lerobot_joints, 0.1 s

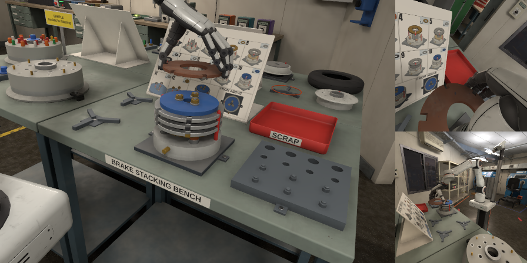R joints 3 23 93 -62 72 76, 668 -154 1057, 0 0 -100, 19 -98 0, 136, tips 21 -24 170, 31 163 168, 6 161 171, -17 159 168, -39 148 145. Torso joints 562. Base. Camera -93 -377 1264, 86 22 -46, 28 -96 7
{"j1.pos": 2.7, "j2.pos": 23.0, "j3.pos": 92.8, "j4.pos": -61.9, "j5.pos": 72.5, "j6.pos": 75.6, "grip.pos": 100, "thumb_x.pos": 21.1, "thumb_y.pos": -24.1, "thumb_z.pos": 170.4, "index_x.pos": 30.6, "index_y.pos": 163.0, "index_z.pos": 168.4, "middle_x.pos": 6.3, "middle_y.pos": 161.2, "middle_z.pos": 171.3, "ring_x.pos": -17.4, "ring_y.pos": 158.7, "ring_z.pos": 167.9, "little_x.pos": -38.9, "little_y.pos": 148.3, "little_z.pos": 144.9, "t1.pos": 562.4, "forward.pos": 0.0, "left.pos": 0.0, "turn_left.pos": 0.0}

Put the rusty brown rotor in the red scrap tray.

{"j1.pos": 9.3, "j2.pos": 19.1, "j3.pos": 97.9, "j4.pos": -60.5, "j5.pos": 64.4, "j6.pos": 71.4, "grip.pos": 100, "thumb_x.pos": 17.8, "thumb_y.pos": 14.6, "thumb_z.pos": 176.8, "index_x.pos": 29.8, "index_y.pos": 135.7, "index_z.pos": 176.7, "middle_x.pos": 6.6, "middle_y.pos": 144.5, "middle_z.pos": 174.0, "ring_x.pos": -16.3, "ring_y.pos": 150.0, "ring_z.pos": 170.3, "little_x.pos": -40.0, "little_y.pos": 152.7, "little_z.pos": 141.5, "t1.pos": 562.8, "forward.pos": 0.0, "left.pos": 0.0, "turn_left.pos": 0.0}
